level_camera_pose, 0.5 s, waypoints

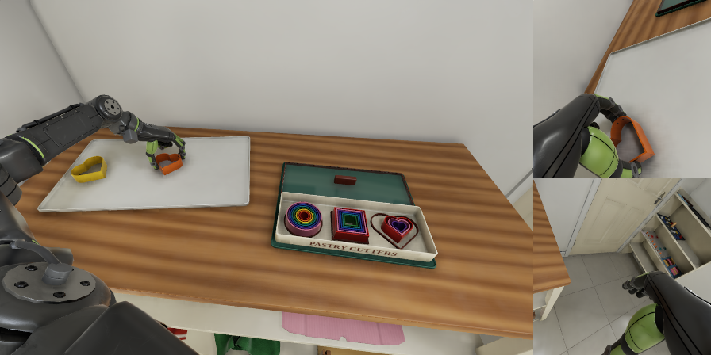R 572 251 -55, 1 100 1, 86 -1 52, 96, tips 15 -12 123, 21 106 124, 4 106 125, -13 107 122, -28 104 102. L -302 491 587, -1 100 0, -75 -1 -66, 65, tips 15 -6 124, 24 -87 125, 6 -86 125, -10 -40 66, -21 -39 59. Base. Head 30 44. Camera 522, 0 69 72, 100 0 0
R643563236501600501586499552096t500500500i500500500m500500500r500500500l500500500 L424623397499600500425499434065t500500500i500500500m500500500r500500500l500500500 B500500500 E500500

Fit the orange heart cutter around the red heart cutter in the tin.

L424618397499600500424499435048t500486499i500509500m500508499r500500495l501500495 E501500
